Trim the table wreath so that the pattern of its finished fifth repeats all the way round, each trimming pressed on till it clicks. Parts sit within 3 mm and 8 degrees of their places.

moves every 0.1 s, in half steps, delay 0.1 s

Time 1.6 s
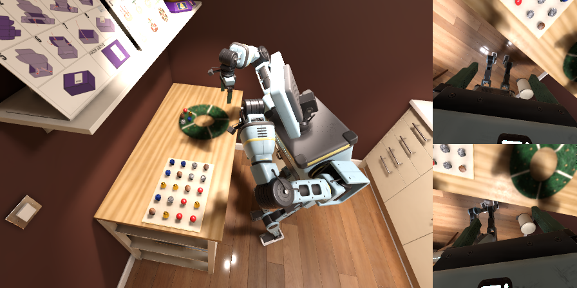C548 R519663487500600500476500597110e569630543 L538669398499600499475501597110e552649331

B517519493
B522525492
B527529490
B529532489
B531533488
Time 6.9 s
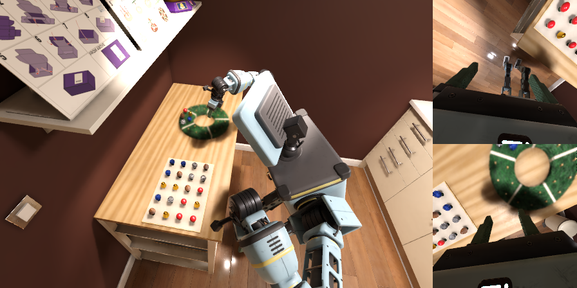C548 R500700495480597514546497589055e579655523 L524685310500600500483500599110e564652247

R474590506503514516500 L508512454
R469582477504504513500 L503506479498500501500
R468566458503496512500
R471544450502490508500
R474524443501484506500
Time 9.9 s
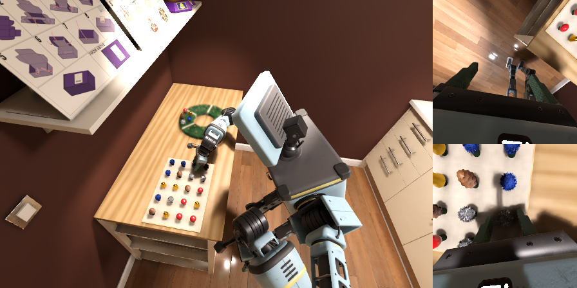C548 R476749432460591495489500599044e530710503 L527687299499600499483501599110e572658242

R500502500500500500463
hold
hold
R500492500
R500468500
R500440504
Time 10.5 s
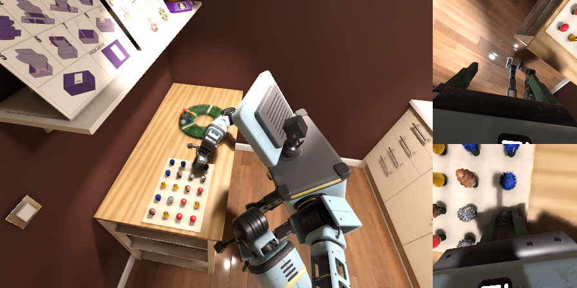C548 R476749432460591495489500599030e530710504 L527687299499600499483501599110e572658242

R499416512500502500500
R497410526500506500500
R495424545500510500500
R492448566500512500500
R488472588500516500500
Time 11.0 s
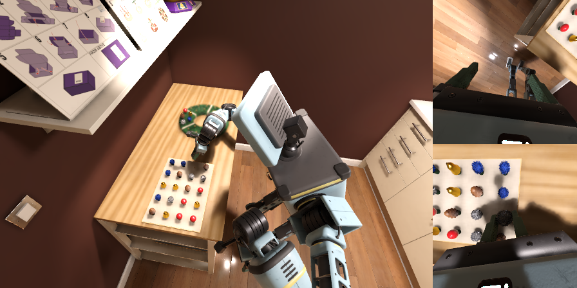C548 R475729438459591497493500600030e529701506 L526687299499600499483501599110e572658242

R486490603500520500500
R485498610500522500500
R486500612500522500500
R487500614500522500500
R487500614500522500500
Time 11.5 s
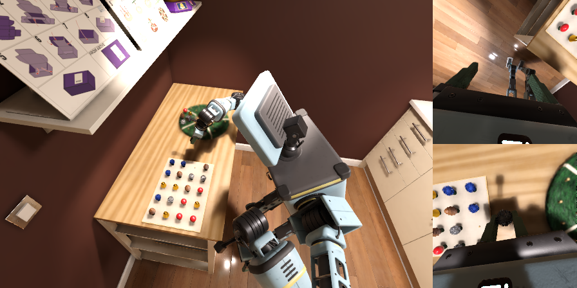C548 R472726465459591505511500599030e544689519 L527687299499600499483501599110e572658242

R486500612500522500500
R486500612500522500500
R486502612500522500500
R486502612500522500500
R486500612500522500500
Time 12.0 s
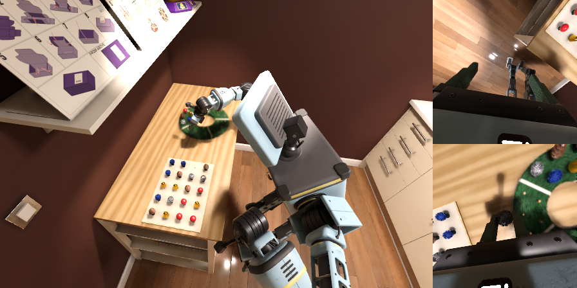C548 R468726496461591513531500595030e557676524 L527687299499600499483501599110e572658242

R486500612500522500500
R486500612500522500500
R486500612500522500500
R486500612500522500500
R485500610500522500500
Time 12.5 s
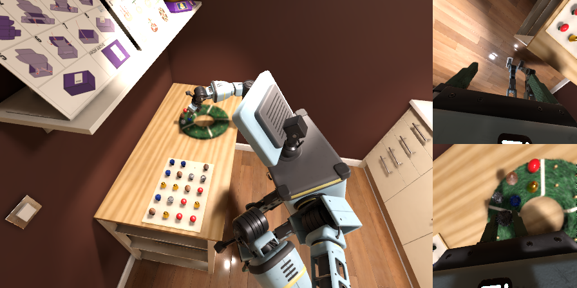C548 R464725526465592520549500587030e560673524 L527687299499600499483501599110e572658242

R485500610503520501500
R483500611503520501500
R483500611502522499500
R484508604500522500500e437540475
R486524585501518502500
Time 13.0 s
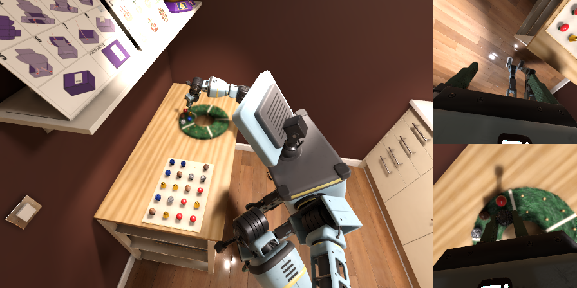C548 R460725557470592526566500575030e550683522 L527687299499600499483501599110e572658242

R490534561503512501500
R494544534
R495540513503502501500
R497524504
hold
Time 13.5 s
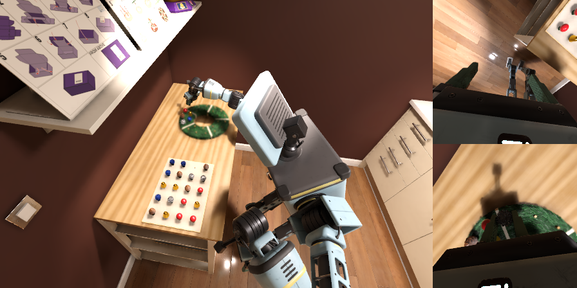C548 R458735571472591530573500569030e540689517 L526687299499600499483501599110e572658242

hold
hold
hold
R509512505501500497500
R519524511
R515524508
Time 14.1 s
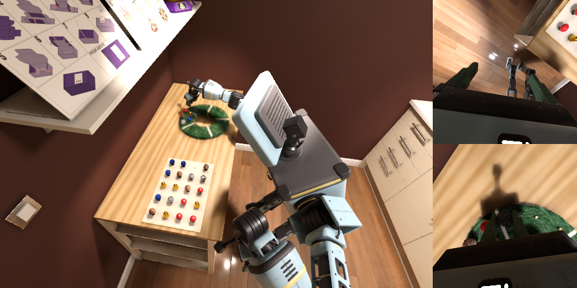C548 R459736571473591530573499569030e541689517 L527687299499600499483501599110e572658242

R506518504
R500516500
R499520498
R499522498
R498522501
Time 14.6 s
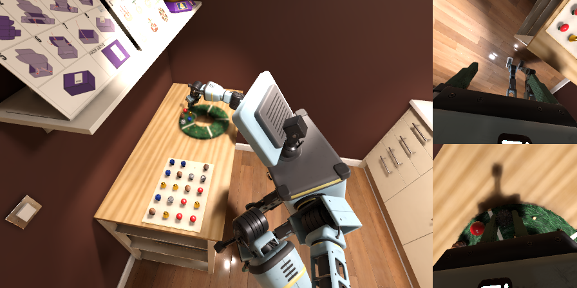C548 R461742573473591530573499569030e542690517 L526687299499600499483501599110e572658242

R499520503
R496518502
R497520504
R496518502
R498508501
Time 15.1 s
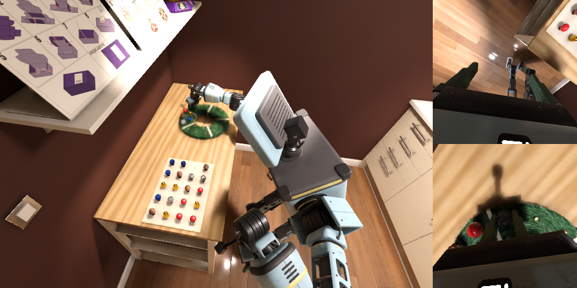C548 R461744573472591531573499569030e541691517 L527687298499600499483501599110e572658242

R500498500
R500496500
hold
hold
R500496500500500500513
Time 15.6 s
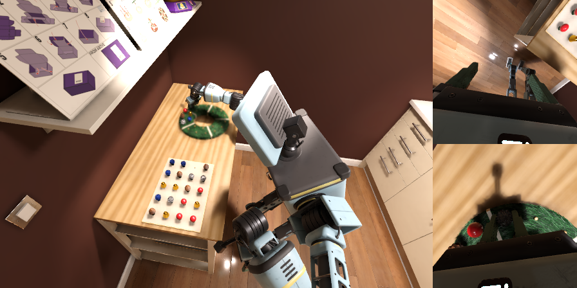C548 R461744573473592530573499569030e542691517 L526687299499600499483501599110e572658242

hold
hold
R500500500
hold
hold
R500496500
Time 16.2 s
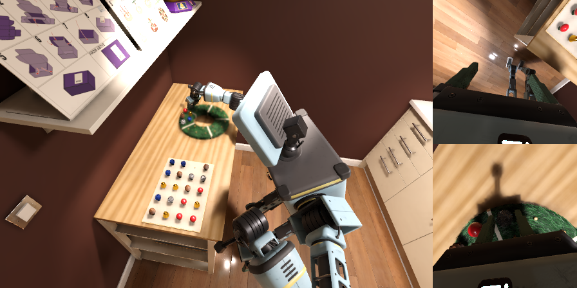C548 R461744573473591530573499569043e542691517 L527687299499600499483501599110e572658242

R500474500
R501450497502500499513
R500436487500498500500
R501438470500494500500 L500500500
R499452445500490500500
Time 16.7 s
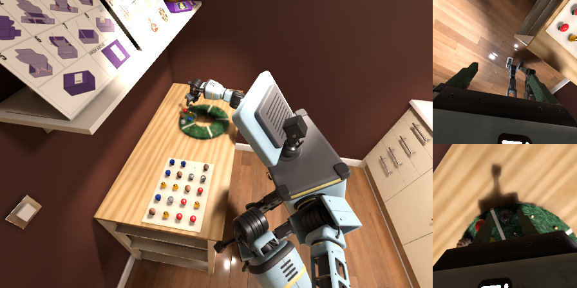C548 R461735571473591530572498569056e543688518 L527687299499600499483501599110e572658242

R500474418499486498500
R500490400499482498500
R500498391499480498500
R500502386497478499500
R499502385496478497500
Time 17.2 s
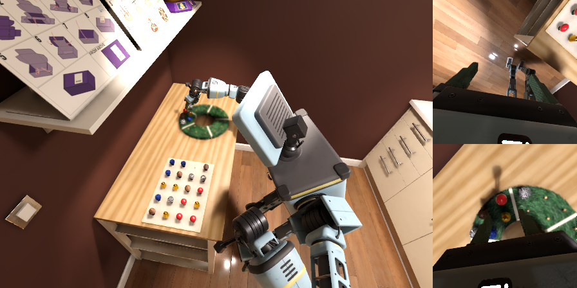C548 R460727549470592527562498578056e553681522 L526687299499600499483501599110e572658242

R497502385498478496500
R497502385499478498500
R497502385497478499500
R498500387497478499500
R496498388497478499500
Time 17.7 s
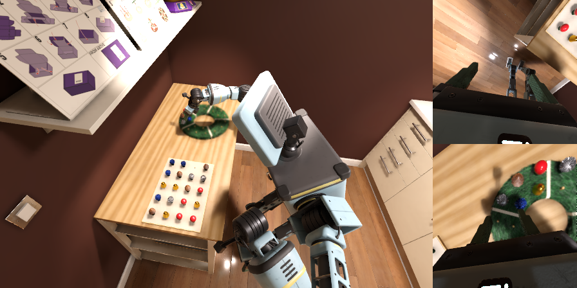C548 R460728518467592519545498589056e554680523 L526687299499600499483501599110e572658242

R497500385499478498500
R498500387499480498500
R498500387499478498500
R498500387499478498500
R497500385499478498500e446536467
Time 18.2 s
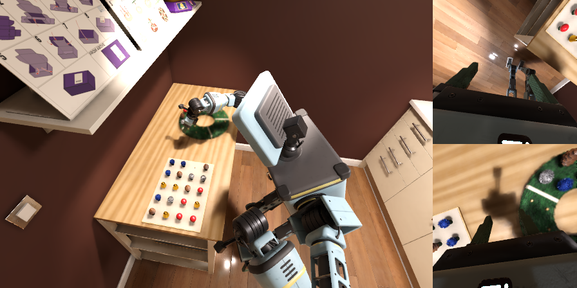C548 R460728488465593511526498596056e545689519 L526687299499600499483501599110e572658242

R498500387499480498500
R498500387499480498500
R498504387499478498500
R497508390499478498500
R499518394499480498500
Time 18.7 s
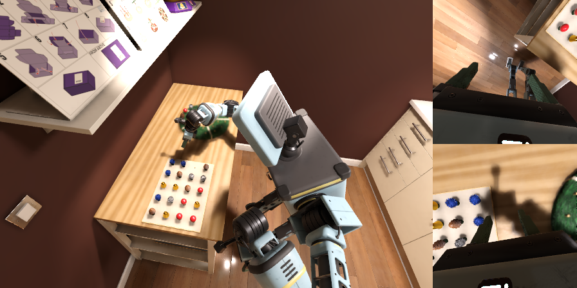C548 R459728457465594503507499600056e529699507 L526687299499600499483501599110e572657242

R498526405499482498500
R499534434499488498500
R500536464498494501500
R500524487498496501500
R500510496
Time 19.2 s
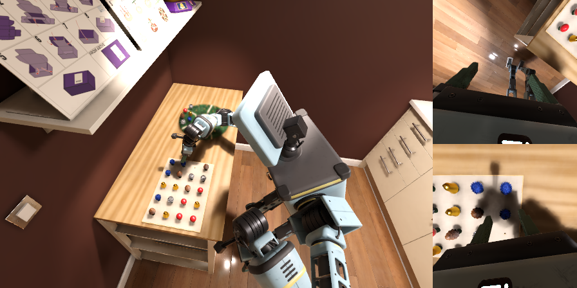C548 R459735436466594498494500600056e520706496 L526687299499600499483501599110e572657242

hold
hold
R501518502
R501538502
R501552502
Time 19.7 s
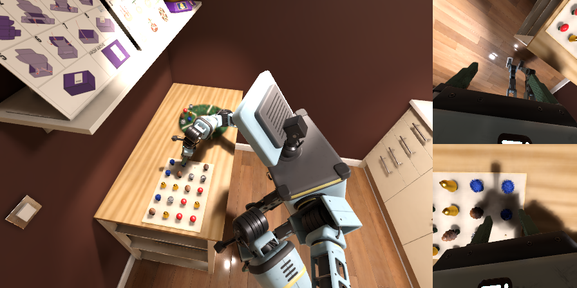C548 R459739435466594497492500600056e521707496 L526687299499600499483501599110e572657242

R500552500
R500540500
R500526500500500500460
R500514500500502500460
R500506500500500500460
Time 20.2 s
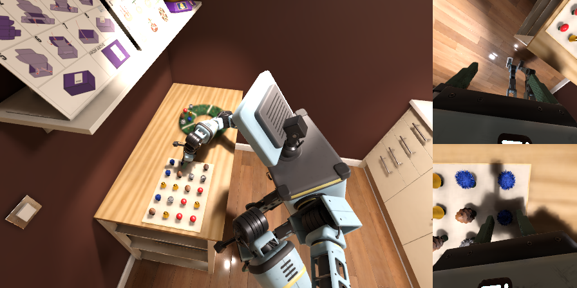C548 R459750436466594498493500600041e523711497 L526687299499600499483501599110e572658242

R499500498500500500466
R500502500
hold
R500496500
R500474500
R499446503
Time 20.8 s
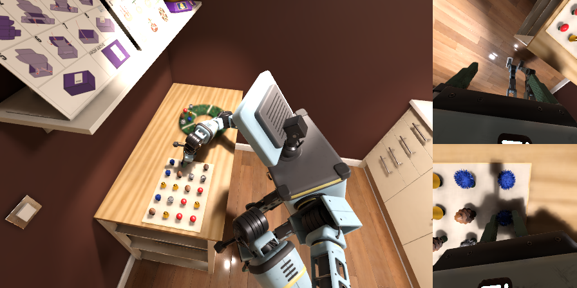C548 R459750436466594498493500600030e523711497 L527687299499600499483501599110e572658242

R502422513500502500500
R503410523500504500500
R504424545500508500500
R508446565500514500500
R510472589500518500500
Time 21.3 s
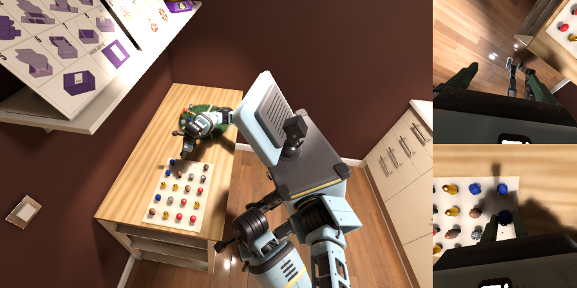C548 R459731441466594499496500600030e522703499 L526687299499600499483501599110e572657242

R510490607500522500500
R512498615499524498500
R512500615500522500500
R511502613500522500500
R511502613500524500500
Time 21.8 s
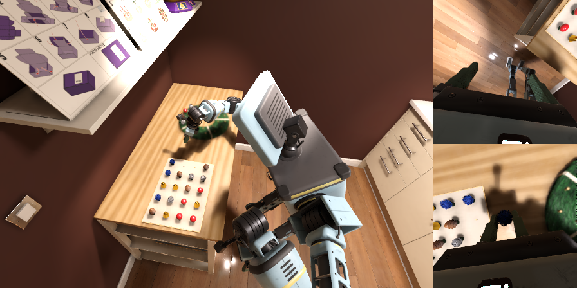C548 R462727468466594505516500599030e537694514 L526687299499600499483501599110e572658242

R512500615500524500500
R514500614500522500500
R514500614500522500500
R512500615500524500500
R511502613500524500500
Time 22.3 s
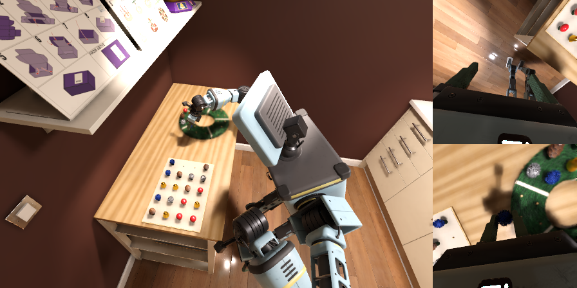C548 R465727499468594512536500593030e553680523 L527687299499600499483501599110e572658242

R511502613500524500500
R512500615500522500500
R512500615500522500500
R513500612500524500500
R513502612502524499500
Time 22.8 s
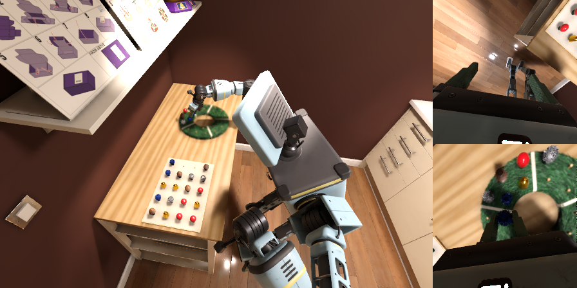C548 R468727530471594518555500583030e561672524 L527687299499600499483501599110e572658242

R511502613502522499500
R511506608500522500500
R510520593500520500500
R507534572502516499500
R502544546
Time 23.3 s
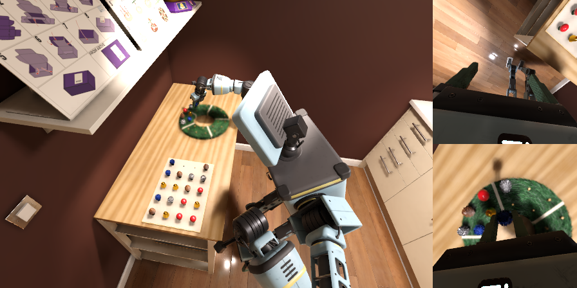C548 R471729559476594524571500570030e558675524 L527687299499600499483501599110e572658242

R501544520500504500500
R501528506
hold
hold
hold
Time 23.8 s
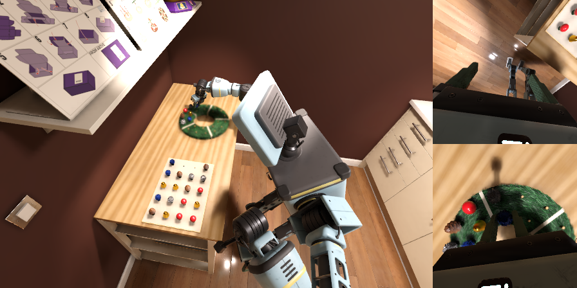C548 R472737566478594525574500567030e556679523 L526687299499600499483501599110e572658242

R496506497503500501500
R496510495504500500500
R497514495
R499514498
R500516500
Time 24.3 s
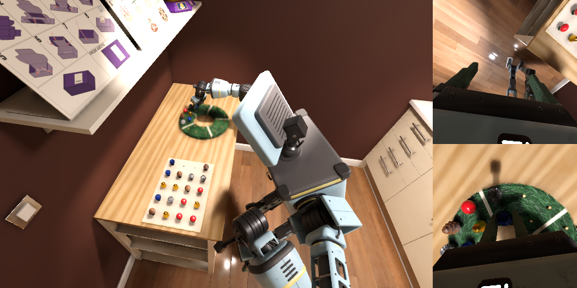C548 R472739565478594527574499567030e556679523 L526687299499600499483501599110e572658242

R500518500
R500522500
R498524501
R498522501
R498516501
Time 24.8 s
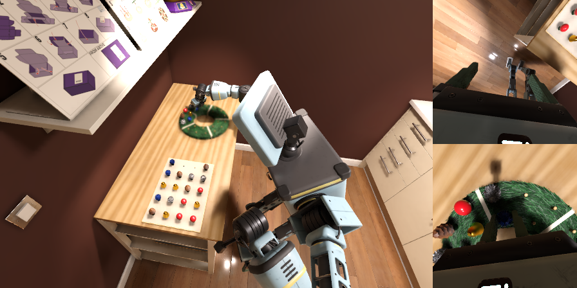C548 R472744565478594527574499567030e555681523 L527687299499600499483501599110e572658242

R496516502
hold
R498506501
R500496500
R500494500
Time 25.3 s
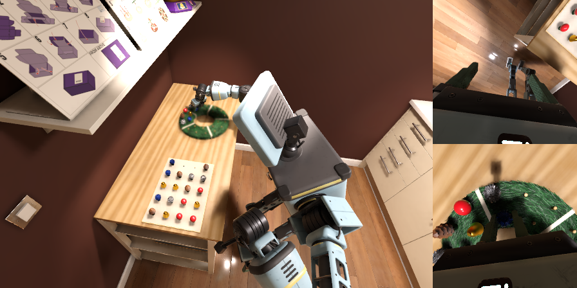C548 R472744565477594527574499567030e555681523 L527688299499600499483501599110e572658242

hold
hold
R500494500500500500512
hold
hold
hold
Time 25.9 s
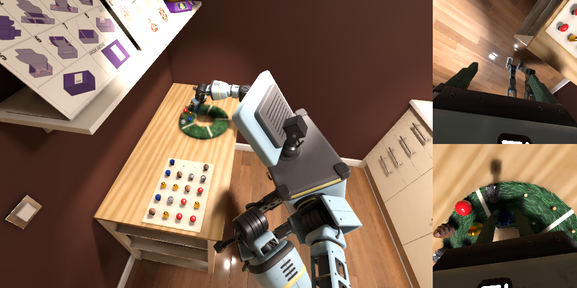C548 R471743565477594527574499567042e555681523 L526687299499600499483501599110e572657242

hold
hold
R500486500
R500460500
R499442494502498499513
R499436480500496500500
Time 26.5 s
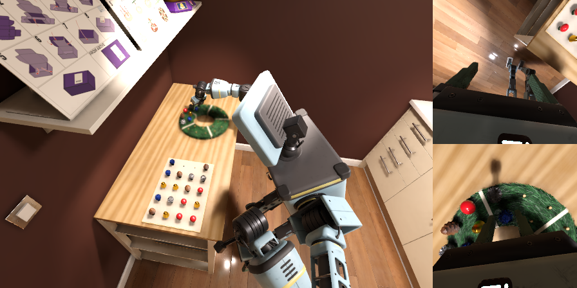C548 R471738565478594527574498567043e556680523 L526687299499600499483501599110e572658242

R497444457500492500500
R492462428500486500500
R489480405500480500500
R488494394500478500500e513486503
R487500388498476501500e507496501
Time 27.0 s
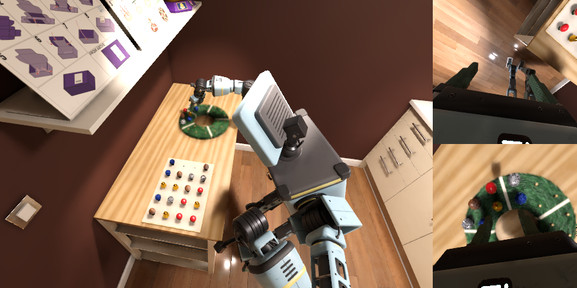C548 R469727547474593524565498576055e560673524 L526687299499600499483501599110e572657242

R487500388498476501500e500502500
R486500386500476500500e493510499
R486498386500478500500e486520498
R486500386498478501500
R486502386498476501500
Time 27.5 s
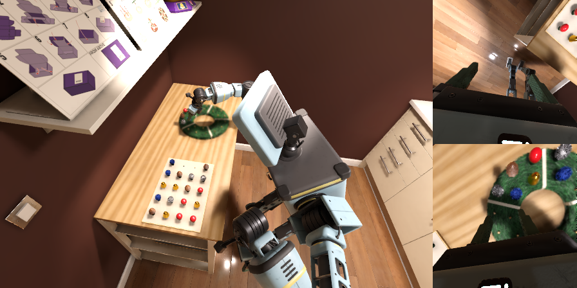C548 R466727517469593518547499588055e559674524 L526687299499600499483501599110e572657242

R486500386500476500500
R487498388500476500500
R487500388500476500500
R486500386499476503500
R486500386499476503500e441546466
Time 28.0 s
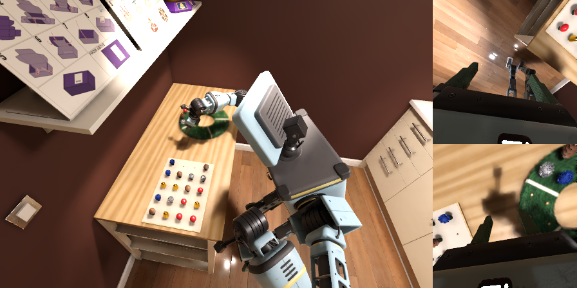C548 R463727486466593510527499596055e548687520 L526687299499600499483501599110e572658242

R487500388500476500500e436542460
R486498386500476500500
R486500386500478500500
R486500386500478500500
R488500385500476500500
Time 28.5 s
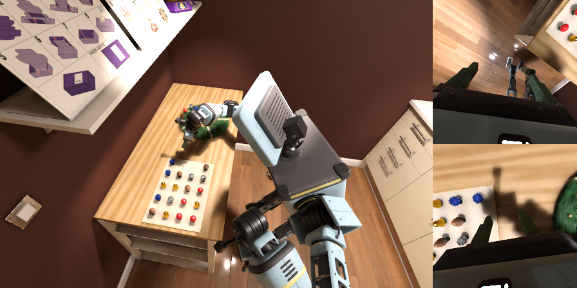C548 R459727455464593502506500600055e531699509 L526687299499600499483501599110e572658242

R487502388499476503500
R487506388498476501500
R487514393500478500500
R490524398501480502500
R492534419501484502500
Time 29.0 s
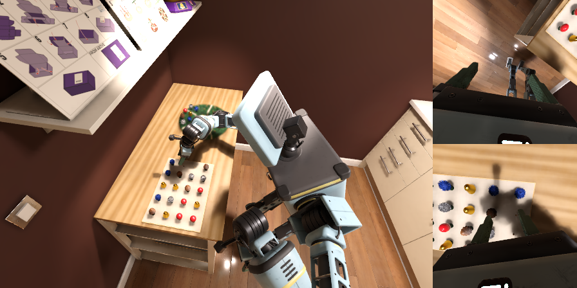C548 R456729425464593494484500599055e515705491 L526687299499600499483501599110e572658242

R494538452498490501500
R498532479498494501500
R499518494
hold
hold
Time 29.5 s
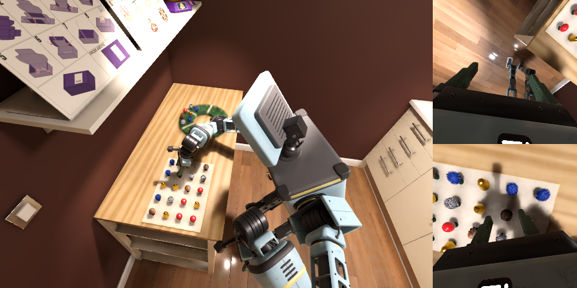C548 R455737416463593491477500597055e512709483 L526687299499600499483501599110e572658242

hold
R501518502
R501538502
R500550500
R500550500
R500540500
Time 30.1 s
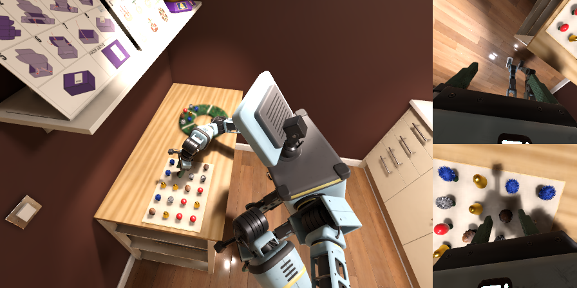C548 R455743416463593491477500597055e513712484 L526687299499600499483501599110e572658242

R500526500500500500460e508516498
R500512500500500500460
R500506500500500500460
R500502500500500500463
hold
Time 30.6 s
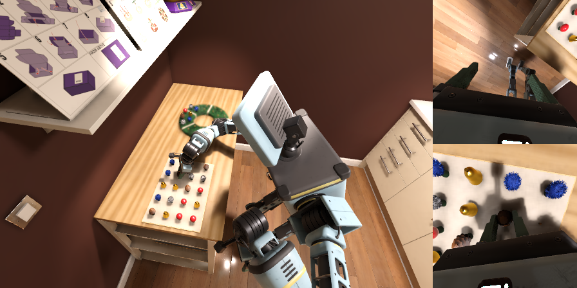C548 R455750416463593492477500597030e515715484 L526687299499600499483501599110e572658242

hold
R500498500
R500476500
R501448502
R503420510500502500500
R504408522500504500500
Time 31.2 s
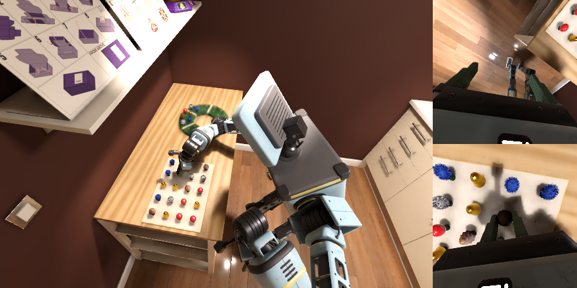C548 R456742416463593492477500597030e514713484 L526687299499600499483501599110e572658242

R506420544500508500500
R509444563499512498500
R509470587499518498500
R511488604500522500500
R513498612500522500500e558486567
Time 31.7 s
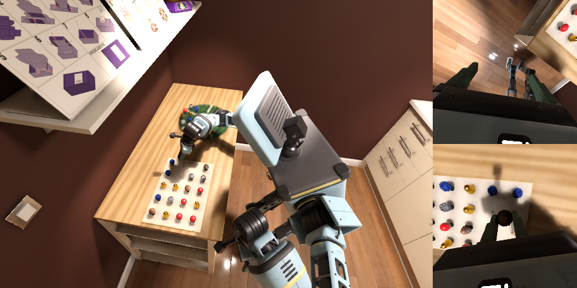C548 R457726433463593495489500599030e516704492 L526687299499600499483501599110e572658242

R514500611500522500500
R514502614500522500500
R514502614502522499500
R514502614501524497500
R514502611499524498500
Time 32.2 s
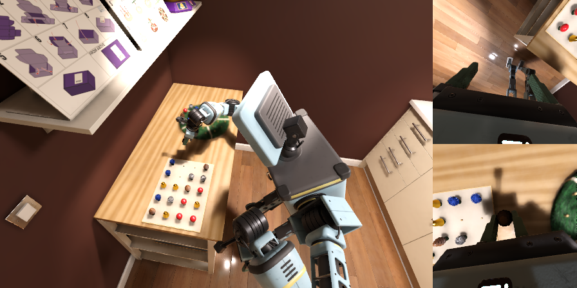C548 R461726463463593504509500600030e533697511 L527687299499600499483501599110e572658242

R514500614500522500500
R514500614500522500500
R514500614500524500500
R514500614500524500500
R515500613500522500500
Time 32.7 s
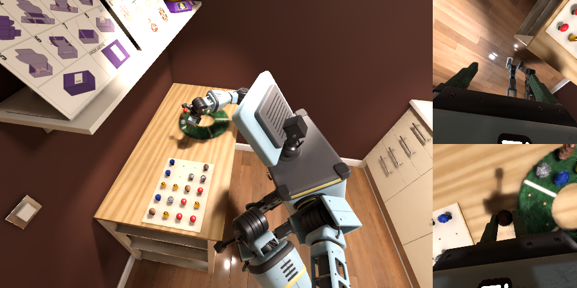C548 R464726494465593512531500595030e551684522 L527687299499600499483501599110e572658242

R515502613500522500500
R514502614500524500500
R513502612500522500500
R514500611500522500500
R515500613500522500500
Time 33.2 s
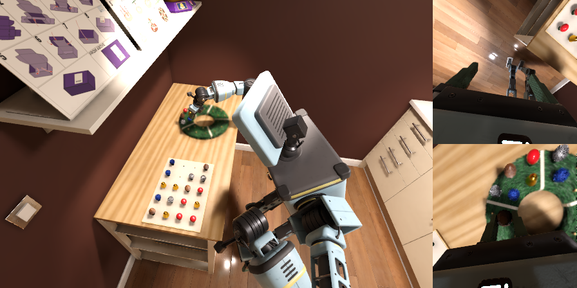C548 R468727524468593518550500587030e561671524 L526687299499600499483501599110e572658242

R515500613500522500500
R514500614500524500500
R513502612502524499500
R513502612502522499500
R513500612501522502500
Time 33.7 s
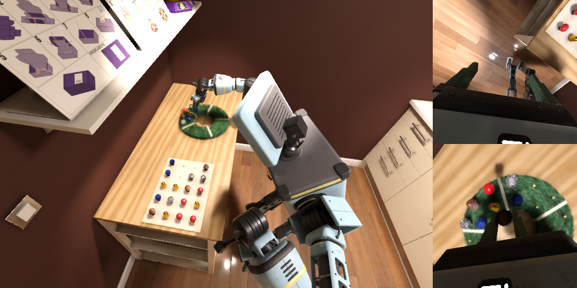C548 R472726555473593525567500574030e562669525 L527687299499600499483501599110e572658242

R511504608501522502500
R509518591502518499500
R508536570502514499500
R503546543502510499500
R501544520
